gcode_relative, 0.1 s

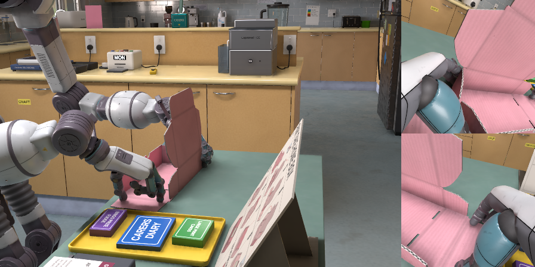R 511 -233 805, 1 42 -91, 100 -3 0, 49, tips 19 12 153, 20 109 155, 8 54 93. L 564 64 808, -15 -83 -54, -98 19 -2, 119, tips 21 18 148, 30 -136 147, 7 -136 153. Base. Camera 820 -1329 1269, -13 96 -26, 99 13 -2

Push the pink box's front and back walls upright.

T1 G91 G1 X1.5 Y-0.4 Z14.8 A0.0 B0.0 C0.0 S48.6
T1 M100 (thumb) 1.1 -2.3 0.0
T1 M100 (index) 0.6 1.5 0.0
T2 G91 G1 X2.7 Y4.5 Z3.7
